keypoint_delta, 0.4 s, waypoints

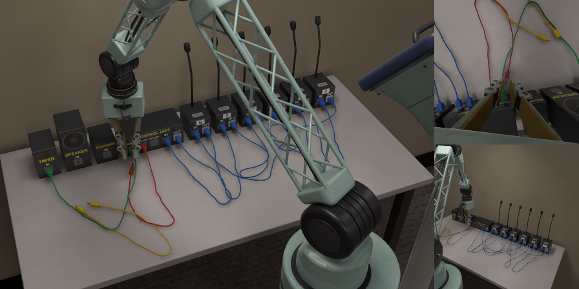R -275 1236 1401, 0 100 0, -100 0 -6, 19. Base. Camera 1317, 0 65 76, 100 0 0

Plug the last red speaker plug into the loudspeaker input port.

R490525477496499497505499502
